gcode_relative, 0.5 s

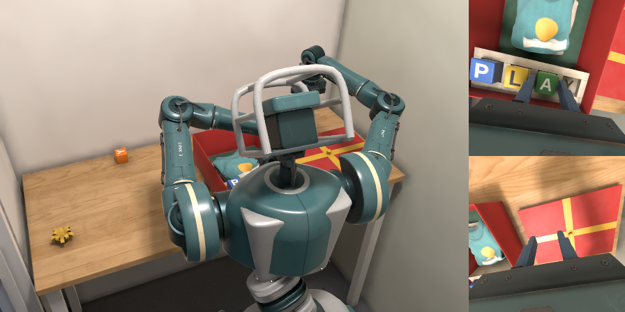R 551 -303 177, 1 1 -100, 9 -100 -1, 41. L 338 -90 116, 31 4 -95, 12 -99 0, 45. Base. Camera -678 357 1033, 75 -25 -61, -30 -95 2

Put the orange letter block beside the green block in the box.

T2 G91 G1 X25.5 Y39.2 Z56.6 A0.0 B-1.6 C-0.1 S48.0
